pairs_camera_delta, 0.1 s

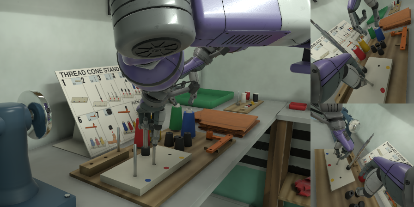R 85 -9 877, -1 98 22, -100 1 -9, 35, tips 15 22 124, 23 72 125, 6 72 125, -10 40 66. L -4 97 762, -1 97 24, 27 23 -94, 0, tips 15 -36 124, 16 -55 126, 7 -45 67, -10 -41 59. Base. Camera 360, 1 -98 -21

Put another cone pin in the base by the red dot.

R: position x=+0 y=+0 z=+0 grip=-1 thumb thumb_x=+0 thumb_y=+0 thumb_z=+0 middle middle_x=+0 middle_y=+0 middle_z=-1 ring ring_x=+0 ring_y=+0 ring_z=+0 | L: position x=+0 y=+7 z=+2 rotation rx=+0.0 ry=+0.0 rz=+0.0 thumb thumb_x=+0 thumb_y=-6 thumb_z=-2 index index_x=+1 index_y=+6 index_z=-2 middle middle_x=+0 middle_y=+0 middle_z=+0 ring ring_x=+0 ring_y=+0 ring_z=+0 | base forward=+0 left=+0 turn_left=+0.0
